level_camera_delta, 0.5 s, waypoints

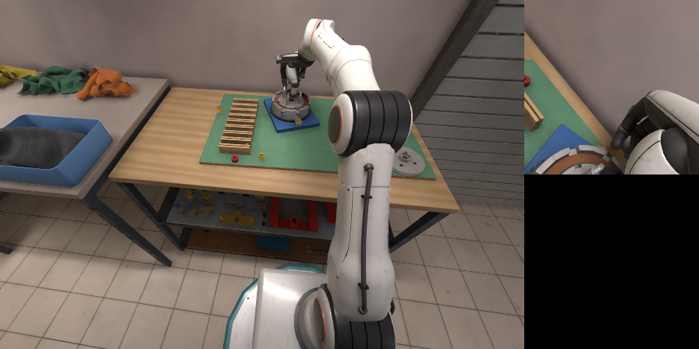R 108 473 824, -1 100 7, -24 -7 97, 15, tips 24 41 154, 25 93 156, 9 61 105, -14 57 94, -30 56 85. Base. Head 5 52. Camera 1313, 0 78 62, 100 0 0

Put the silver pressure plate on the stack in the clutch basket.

R500477500t500500500i500500500m500500500r500500500l500500499 B500500500
